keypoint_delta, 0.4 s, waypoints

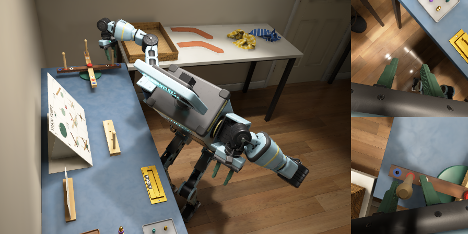R -293 1030 1717, 23 96 -18, -66 1 -76, 40. L 292 954 749, -20 94 -28, -80 0 60, 44. Base. Camera 1147, 8 65 75, 99 -12 0

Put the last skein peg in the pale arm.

R455459511484506509481504511 L500500500
